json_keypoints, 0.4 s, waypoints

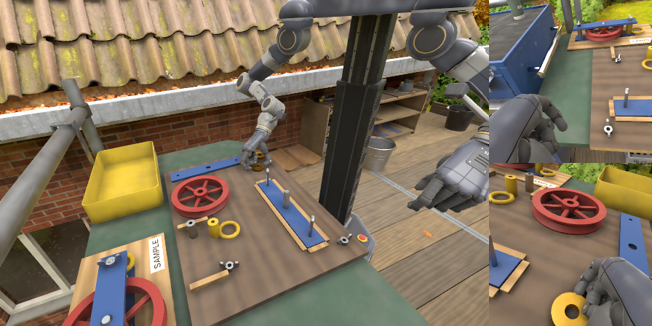R 393 -143 812, 19 38 -90, 90 -45 0, 28, tips 16 17 106, 16 77 107, 6 44 74, -10 40 66, -21 39 60. L 453 302 953, -2 -43 -90, -100 2 1, 36, tips 15 -12 112, 15 -82 113, 6 -44 74, -10 -40 66, -21 -39 60. Base. Camera 929 292 1266, -62 -58 -52, -66 75 -5
{"right": {"points": [370.1, -189.0, 920.6, 371.6, -132.5, 812.0, 414.4, -153.9, 812.1], "thumb": [16.2, 17.3, 106.4], "index": [16.4, 76.7, 107.3], "middle": [6.0, 43.7, 74.2], "ring": [-9.7, 40.2, 66.5], "little": [-21.4, 38.8, 60.0]}, "left": {"points": [455.2, 353.4, 1061.3, 425.6, 302.9, 952.9, 481.2, 301.6, 952.6], "thumb": [15.2, -12.1, 111.9], "index": [15.3, -81.7, 112.9], "middle": [6.1, -43.6, 74.1], "ring": [-9.7, -40.2, 65.6], "little": [-21.4, -38.6, 59.5]}, "base": [0.0, 0.0, 0.000]}

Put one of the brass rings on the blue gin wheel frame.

{"right": {"points": [370.2, -188.8, 917.2, 379.6, -136.3, 808.6, 407.0, -150.0, 808.7], "thumb": [16.7, 30.1, 103.8], "index": [17.8, 64.0, 103.7], "middle": [6.0, 43.7, 71.2], "ring": [-9.7, 40.2, 63.5], "little": [-20.4, 38.8, 57.0]}, "left": {"points": [455.5, 352.5, 1061.6, 425.7, 303.5, 952.5, 481.5, 302.2, 952.2], "thumb": [15.4, -12.7, 112.6], "index": [15.6, -80.9, 113.9], "middle": [6.1, -43.6, 74.0], "ring": [-9.7, -40.2, 65.4], "little": [-20.6, -38.8, 60.0]}, "base": [-0.1, 0.1, 0.000]}
